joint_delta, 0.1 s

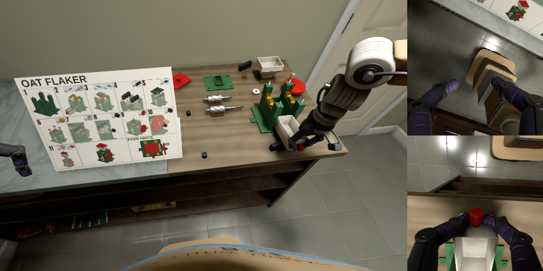R joints 100 50 -119 104 -67 -2 53, 380 -361 70, 6 -2 -100, -1 100 -2, 11, tips 0 -13 145, 0 15 146. L joints 148 54 -127 137 -76 30 -76, 270 334 256, 0 0 -100, 47 -89 0, 45, tips 0 31 146, 0 -31 146. Torso joints 595. Base. Camera 89 -10 576, 59 -7 -80, -13 -99 0

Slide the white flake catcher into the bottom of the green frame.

R492477504447509515472489t500527484i500458472 L500500500500500500500501t500501500i500500500 B500500500
